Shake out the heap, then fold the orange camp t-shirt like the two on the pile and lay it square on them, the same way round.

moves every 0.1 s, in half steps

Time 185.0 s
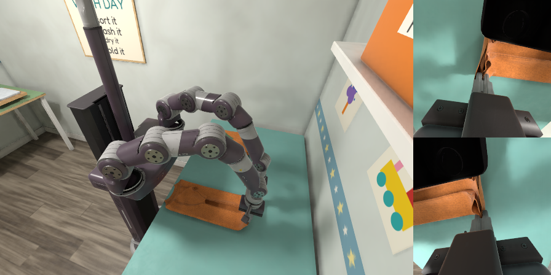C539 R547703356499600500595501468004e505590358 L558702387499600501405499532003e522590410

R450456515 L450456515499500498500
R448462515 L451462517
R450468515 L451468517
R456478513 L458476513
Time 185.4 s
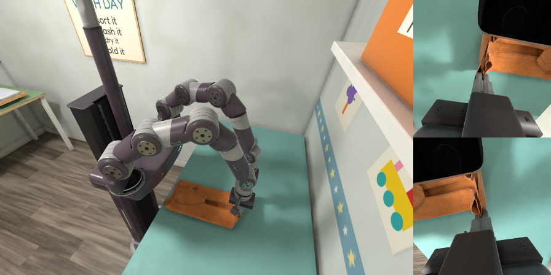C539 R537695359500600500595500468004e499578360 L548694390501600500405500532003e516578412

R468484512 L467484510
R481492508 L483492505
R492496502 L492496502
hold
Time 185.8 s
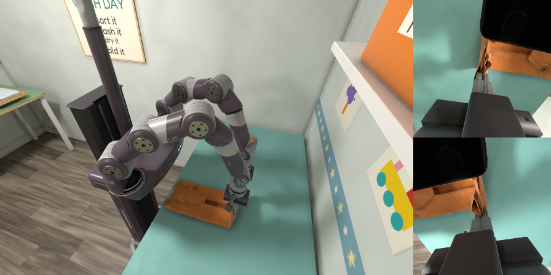C539 R532693361499600500595501468004e497575360 L544692391500600500405500532003e514575412

hold
hold
hold
hold
B493500500
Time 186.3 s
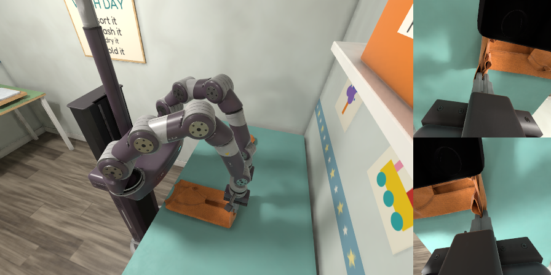C539 R532693361499600500595501468004e497575360 L544692391500600500405500532003e514575412

B482500500
B468500500
B457500500
B446500500
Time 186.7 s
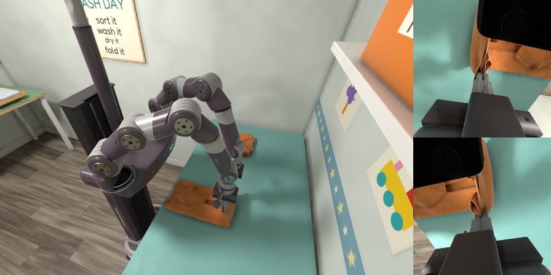C539 R519693365499600500595501468004e486575364 L530692396500600500405500532003e502575416

B440500500
B436500500
B434500500
B436500500
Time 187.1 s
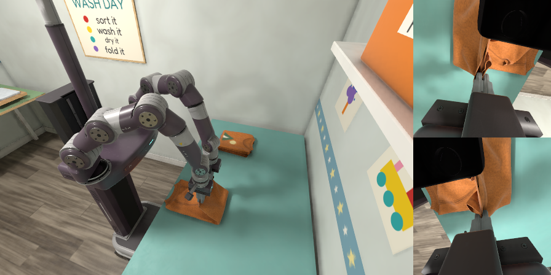C539 R496693372499600500595501468004e461575372 L508692403500600500405500532003e478575424

B442500500
R500500500 B450500500
B460500499
B473500499
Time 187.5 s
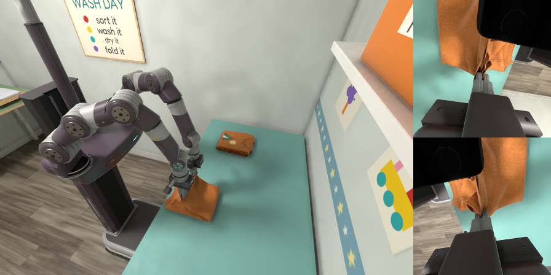C539 R474693379499600500595501468004e441576379 L486692410500600500405500532003e457576430

B486500500
hold
hold
hold
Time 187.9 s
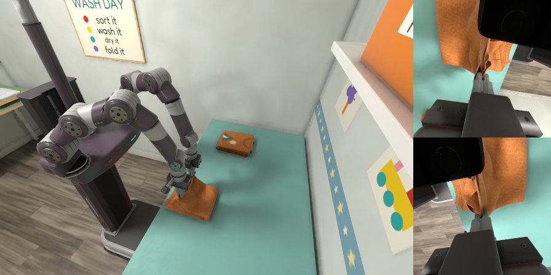C539 R473694380499600500595501468004e438576380 L484692411500600500405500532003e454576431

hold
hold
hold
hold
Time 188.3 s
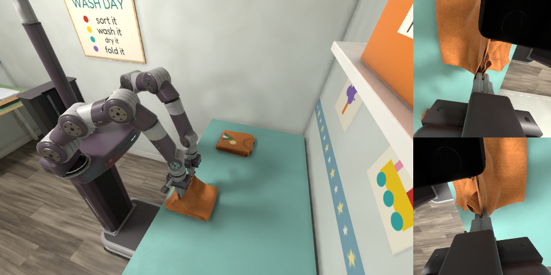C539 R472693380499600500595501468004e438575380 L484692411500600500405500532003e454575431

hold
hold
hold
R490504503 L490504503
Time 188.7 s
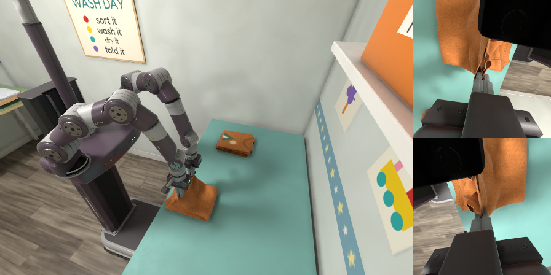C539 R473694380499600500595501468004e438575380 L484692411500600500405500532003e454575431

R483512505 L483512505
R475520507499500498500 L473520508
R469526509 L467524510
R464530511499500498500 L464530511
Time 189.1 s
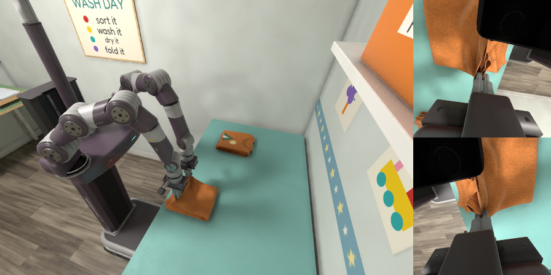C539 R468698381500600500595500468004e438577381 L479697412500600500405500532003e454577430

R463534509 L464534511
R463538509 L464538511
R466538510 L466538510
R467540510 L467540510
